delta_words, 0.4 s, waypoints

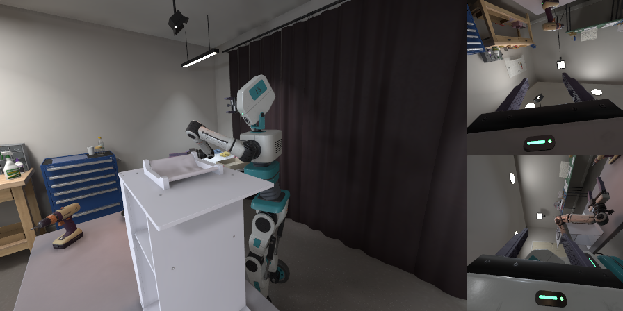R -50 -52 1557, -42 1 -91, 9 100 -3, 90. L -424 276 1251, -96 0 -27, 27 0 -96, 90. Base. Camera 703, -1 22 98, 100 3 0

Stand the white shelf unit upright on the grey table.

R left 1 L right 0 tipaway 0 B376502486
